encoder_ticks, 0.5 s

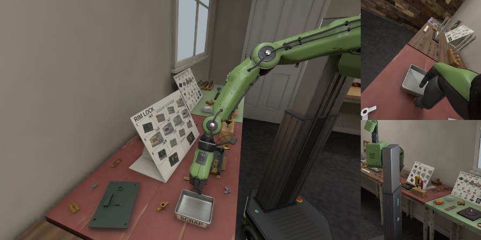R joints -57 67 51 17 105, 93 -711 64, -6 8 -99, 72 -68 -10, 17, tips 15 24 125, 15 70 126, 7 44 74, -10 40 66. Torso joints 796. Base. Camera 483 -925 550, -85 26 -45, 28 96 3
1402,2809,2630,2239,3238,17,15,24,125,15,70,126,7,44,74,-10,40,66,796,0,0,2048

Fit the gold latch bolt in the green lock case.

1464,2722,2470,2460,3049,17,15,25,125,15,70,126,6,44,74,-10,40,66,796,0,0,2048
